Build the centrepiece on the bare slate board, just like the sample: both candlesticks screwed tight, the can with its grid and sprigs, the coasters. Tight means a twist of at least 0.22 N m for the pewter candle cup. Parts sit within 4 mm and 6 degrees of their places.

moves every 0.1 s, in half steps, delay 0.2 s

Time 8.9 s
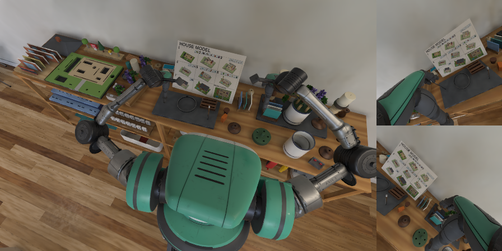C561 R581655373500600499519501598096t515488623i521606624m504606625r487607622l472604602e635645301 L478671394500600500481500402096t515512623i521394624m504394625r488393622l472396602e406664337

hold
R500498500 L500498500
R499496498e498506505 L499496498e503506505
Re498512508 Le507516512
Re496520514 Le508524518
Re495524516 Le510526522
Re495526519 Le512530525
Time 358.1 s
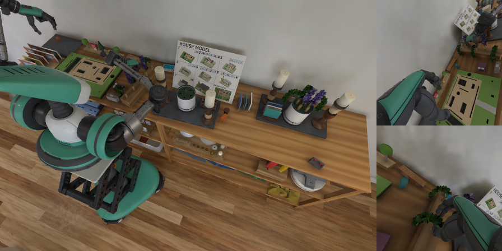C561 R413720474503600497552500586031t515527625i522573626m505573626r490540566l479539560e463689399 L309657493500600500416500446064t514493625i524414626m507414625r490460566l479461560e269672431

Rt501506500m499497500
Rt501506499i500498500m499497499
Rt501505499i500498500m500497499
Rt501506499m500497500
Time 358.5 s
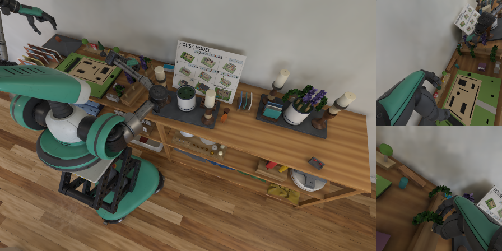C561 R413720474503600497552500586022t516534624i522571626m503570627r490540566l479539560e463689399 L309657493500600500416500446064t514493625i524414626m507414625r490460566l479461560e269672431

R500498500t500507498i500498500
R500490500t499507498
R500476500t499508498m500497500
R499456498
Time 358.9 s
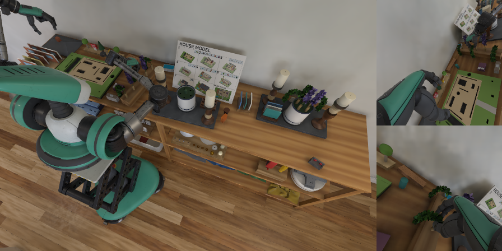C561 R413720474504600497552500586018t517537624i522571627m503569627r490540566l479539560e463689399 L309657493500600500416500446064t514493625i524414626m507414625r490460566l479461560e269672431

R501440497
R507424496m501496499
R514416492500498500500
R526408485500494500500e516452491
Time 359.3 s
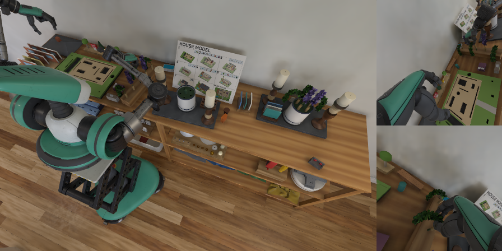C561 R414711473503600497552500586016t516539624i523571627m503569627r490540566l479539560e462685400 L309657493500600500416500446064t514493625i524414626m507414625r490460566l479461560e269672431

R539406480500492500500e532434475
R550402474500490500500e539424464
R554400470500490500500e538430458
R554402470500488500500e531448462
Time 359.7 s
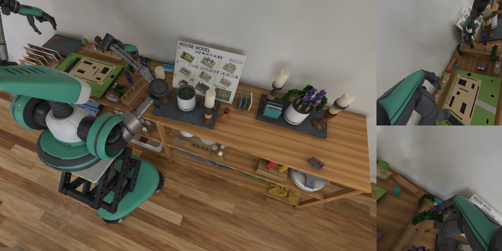C561 R420692471503600498548500588016t516539624i523571627m504569627r490540566l479539560e465675398 L309657493500600500416500446064t514493625i524414626m507414625r490460566l479461560e269672431

R555400471501488502500e528448459
R558402472500490500500e526446456
R557398470500490500500e517452461
R557400470500488500500e509462472
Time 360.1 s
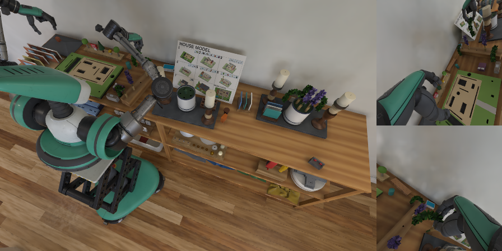C561 R431671464503600499540500591016t516539624i523571627m504569627r490540566l479539560e472663389 L309657493500600500416500446064t514493625i524414626m507414625r490460566l479461560e269672431

R557402470500488500500e508458466
R557400470501490502500e506448458
R559408467500490500500
R566424463500488500500
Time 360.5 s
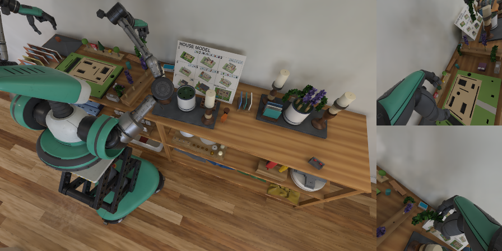C561 R443650459503600499533500594016t516539624i523571627m504569627r490540566l479539560e475653382 L309657493500600500416500446064t514493625i524414626m507414625r490460566l479461560e269672431

R576446455500488500500
R588470448501490502500
R596486441501490502500
R598498438500490500500e541520442
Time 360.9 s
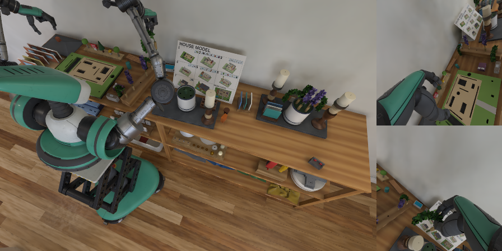C561 R458636450502600500525500597016t516539624i523571627m504569627r490540566l479539560e477647375 L309657493500600500416500446064t514493625i524414626m507414625r490460566l479461560e269672431

R597502436500488500500
R584514441500488500500
R567534453500490500500
R540562468498490501500
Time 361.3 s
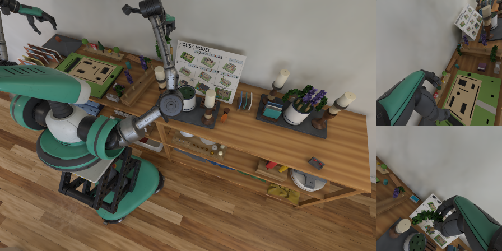C561 R478636437501600501517499599016t516539624i523571627m504569627r490540566l479539560e485651363 L309657492500600500416500446064t514493625i524414626m507414625r490460566l479461560e269672431

R519588480498488501500
R502606487498488501500
R495612491501488502500e521554431
R491614492501488502500e512550431
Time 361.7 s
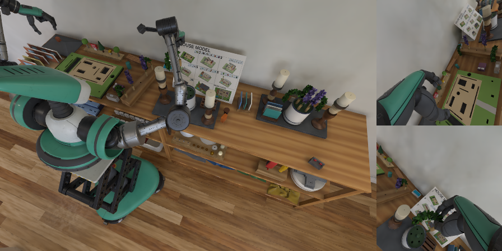C561 R485650431501600500509500600015t516539624i523571627m504569627r490540566l479539560e492662352 L309657493500600500416500446064t514493625i524414626m507414625r490460566l479461560e269672431

R491612492501490502500
R493602495498492501500
R494586497498494501500
R496562497
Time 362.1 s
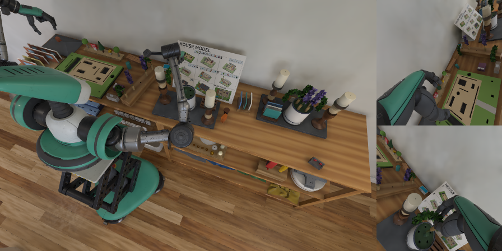C561 R483674429501600501501499600015t516539624i523571627m504569627r490540566l479539560e496673338 L309657492500600500416500446064t514493625i524414626m507414625r490460566l479461560e269672431

R499538498501498502500
R500516500
hold
hold
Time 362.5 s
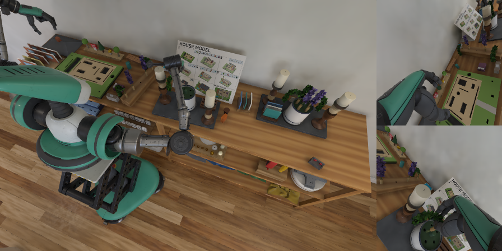C561 R483686429500600500499500600015t516539624i523571627m504569627r490540566l479539560e495676331 L309657492500600500416500446064t514493625i524414626m507414625r490460566l479461560e269672431

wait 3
R500498500
hold
R500498500
hold
hold
R498504497503496498500
R497508495508490498500
R496514493511488499500
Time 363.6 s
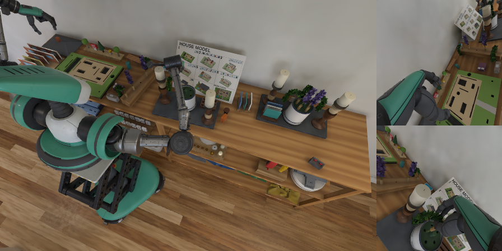C561 R483685429500600500499500600015t516539624i523571627m504569627r490540566l479539560e495676331 L309657492500600500416500446064t514493625i524414626m507414625r490460566l479461560e269672431

R497516495511488499500
R498516497506492499500
R499510498
R500506500
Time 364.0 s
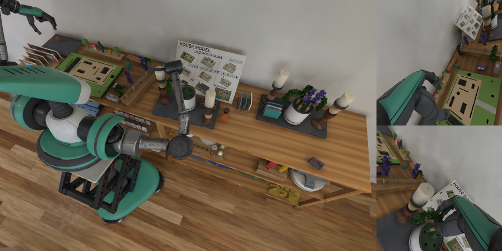C561 R482688428501600507491493599015t516539624i523571627m504569627r490540566l479539560e495677326 L309657492500600500416500446064t514493625i524414626m507414625r490460566l479461560e269672431

hold
hold
hold
R499500498
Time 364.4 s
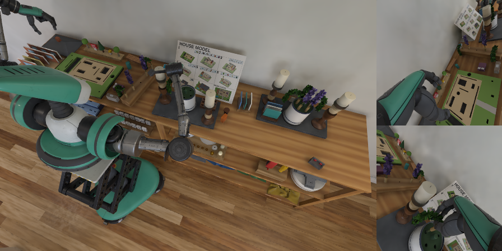C561 R482690428501600508490492599015t516539624i523571627m504569627r490540566l479539560e494677324 L309657492500600500416500446064t514493625i524414626m507414625r490460566l479461560e269672431

R499502498
R499506498
R499510498
R500510500
R500506500
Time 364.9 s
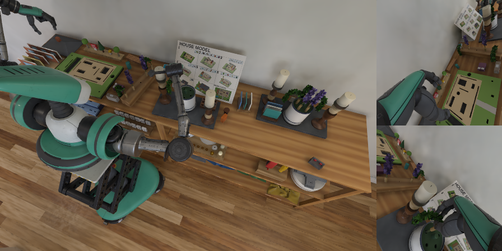C561 R482691428501600508490492599015t516539624i523571627m504569627r490540566l479539560e494677324 L309657493500600500416500446064t514493625i524414626m507414625r490460566l479461560e269672431

hold
hold
hold
R499508498
R499516498
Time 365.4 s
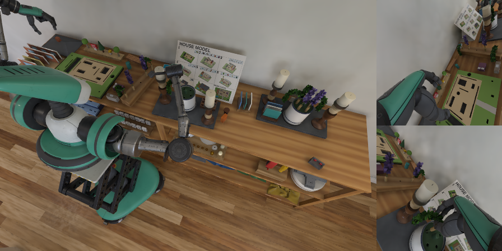C561 R482692428501600508490492599015t516539624i523571627m504569627r490540566l479539560e494677323 L309657493500600500416500446064t514493625i524414626m507414625r490460566l479461560e269672431

R498526497502500499500
R498532497503500498500
R498530497503498496500
R496524497503498496500
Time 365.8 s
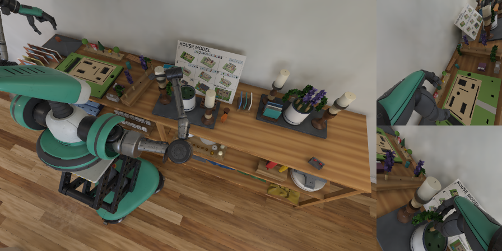C561 R482696428502600509490492599015t516539624i523571627m504569627r490540566l479539560e494678322 L309657493500600500416500446064t514493625i524414626m507414625r490460566l479461560e269672431

R496516497503500496500
R497510499
R498504501499500498500
hold
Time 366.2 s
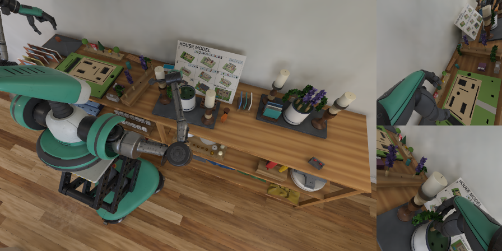C561 R481700427504599510489490599015t516539624i523571627m504569627r490540566l479539560e493678318 L309657493500600500416500446064t514493625i524414626m507414625r490460566l479461560e269672431

hold
hold
Rt500498499i500503500m500503500
Ri500504500m500502499
Rt501498499
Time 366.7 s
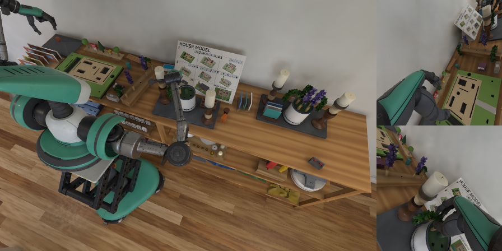C561 R481701427505599510489491599015t516540624i523571627m504569627r490540566l479539560e493678319 L309657492500600500416500446064t514493625i524414626m507414625r490460566l479461560e269672431

Rt501496500i500504500m500503500
Rt499494501i500504500m500504501
Rt498494501i500503500
Rt497494501i499502500m500502500
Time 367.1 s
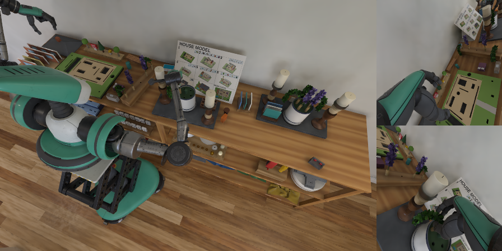C561 R481701427505599510489491599023t517536623i523576627m504572627r490540566l479539560e493678319 L309657493500600500416500446064t514493625i524414626m507414625r490460566l479461560e269672431

Rt498494500i499502499m500502499
Rt498494500
Ri499502499m500502499
Rm500502499
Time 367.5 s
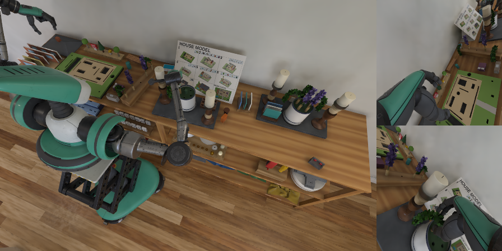C561 R481701427505599510489491599034t514529624i522579626m504576627r490540566l479539560e493678319 L309657492500600500416500446064t514493625i524414626m507414625r490460566l479461560e269672431

hold
Rt502492501i503496500m503499500
Rm503499500
R499496498
R499488498
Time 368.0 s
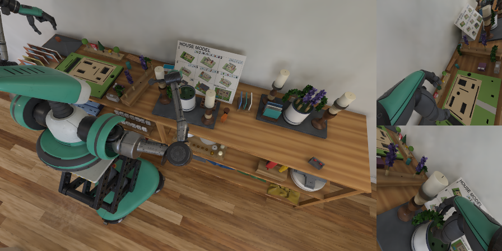C561 R481701427505599510489491599041t514522624i523579626m505577626r490540566l479539560e493678319 L309657492500600500416500446064t514493625i524414626m507414625r490460566l479461560e269672431

R500478500
R501462502
R504448507500502500500
R509446525500506500500
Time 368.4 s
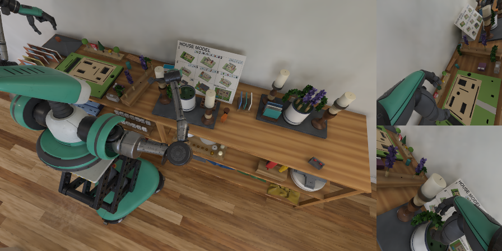C561 R481698427505599510489491599043t515518625i524576626m507577626r490540566l479539560e493678319 L309657492500600500416500446064t514493625i524414626m507414625r490460566l479461560e269672431

R515456547498510501500
R512472571498514501500e510496584
R504488589497516499500
R483496597497518499500
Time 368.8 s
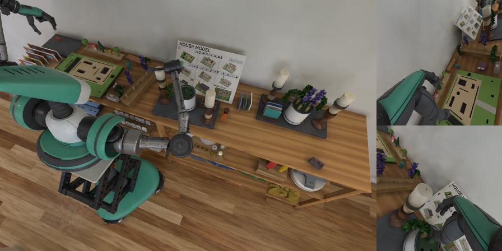C561 R483688434504600509494491599043t515518625i524576626m507577626r490540566l479539560e495678329 L309657492500600500416500446064t514493625i524414626m507414625r490460566l479461560e269672431

R464498599497520499500
R447498597499522498500
R438500597499522498500
R435500596500520500500
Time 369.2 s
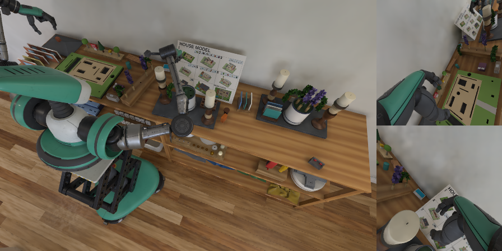C561 R479687454505600505507494600043t515518625i524576626m507577626r490540566l479539560e495676350 L309657493500600500416500446064t514493625i524414626m507414625r490460566l479461560e269672431

R437500595498520501500e453478600
R437500595498520501500
R437500595500520500500
R433502593500520500500
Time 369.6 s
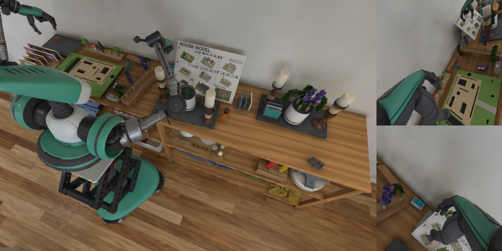C561 R466687474505600502522496598043t515518625i524576626m507577626r490540566l479539560e487673372 L309657493500600500416500446064t514493625i524414626m507414625r490460566l479461560e269672431

R431506589500520500500
R427514578500520500500
R423526567498520501500
R417540552498520501500e417496552
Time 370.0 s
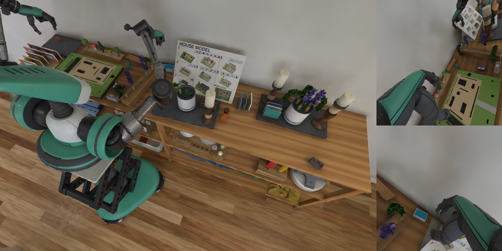C561 R453688493505600500536498593043t515518625i524576626m507577626r490540566l479539560e471669392 L309657493500600500416500446064t514493625i524414626m507414625r490460566l479461560e269672431

R415548541500520500500
R430552530502516499500
R449554520500510500500
R474544510501506502500
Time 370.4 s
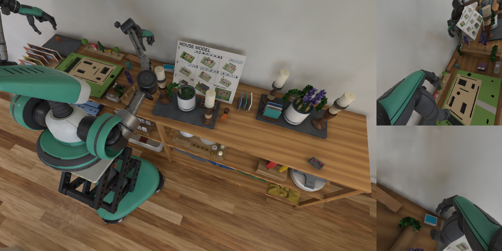C561 R436696503504600498548500587043t515518625i524576626m507577626r490540566l479539560e454668404 L309657493500600500416500446064t514493625i524414626m507414625r490460566l479461560e269672431

R491530505
R498514501
R499504498500500500500
hold
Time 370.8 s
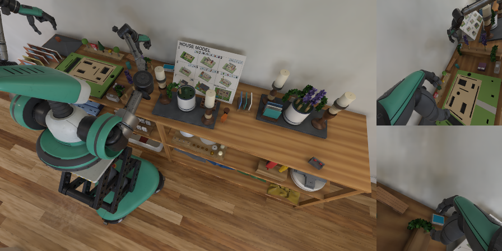C561 R431705505504600498552500586043t515518625i524576626m507577626r490540566l479539560e448672407 L309657493500600500416500446064t514493625i524414626m507414625r490460566l479461560e269672431

hold
R502510499
R503522496
R503538494
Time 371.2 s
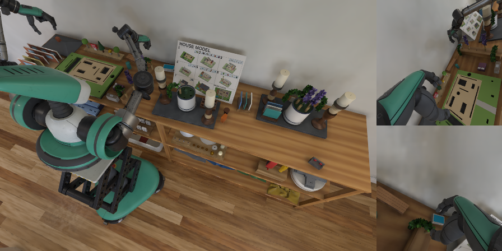C561 R430705505504600498552500586043t515518625i524576626m507577626r490540566l479539560e448672407 L309657493500600500416500446064t514493625i524414626m507414625r490460566l479461560e269672431

R503548494
R504550495
R503546498e510516497
R500534500
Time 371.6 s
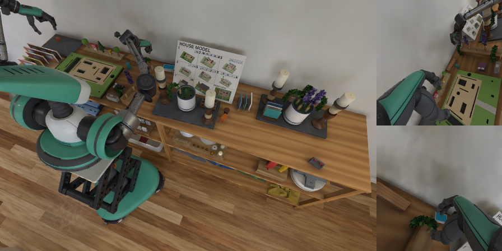C561 R431714504504600498552500586043t515518625i524576626m507577626r490540566l479539560e451676406 L309657493500600500416500446064t514493625i524414626m507414625r490460566l479461560e269672431

R500522500
R501512497
hold
hold
